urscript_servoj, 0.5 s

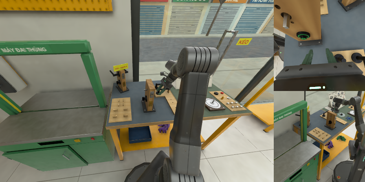R joints -39 41 64 30 84 70, 447 386 104, -41 30 -86, 60 80 -1, 44. Torso joints 390. Base. Head 47 38. Camera -110 65 589, 54 58 -61, 73 -68 0
servoj([-0.6839, 0.7182, 1.1198, 0.5242, 1.4677, 1.2277])
rq_move(153)
set_torso([0.390])
set_base([0.000, 0.000, 0.0000])
set_head([0.8224, 0.6588])

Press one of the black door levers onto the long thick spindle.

servoj([-0.8706, 0.8191, 0.9622, -0.0406, 1.3456, 1.5183])
set_base([0.000, 0.000, 0.0005])
